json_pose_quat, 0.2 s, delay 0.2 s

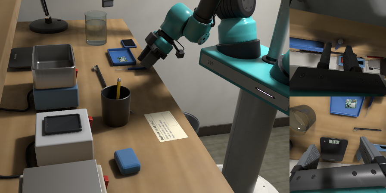R 598 -288 1062, 0 0 -100, 0 100 0, 94. L 511 -128 879, 59 -19 -78, 32 95 0, 30. Camera 1110 751 1358, -49 -71 -50, -84 54 5
{"right": {"position": [0.598, -0.288, 1.062], "rotation": [0.000, 0.000, 1.000, 0.000], "gripper": 0.094}, "left": {"position": [0.511, -0.128, 0.879], "rotation": [0.325, 0.152, 0.932, -0.051], "gripper": 0.030}}

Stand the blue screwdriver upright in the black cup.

{"left": {"position": [0.512, -0.128, 0.871], "rotation": [0.329, 0.150, 0.931, -0.053]}}
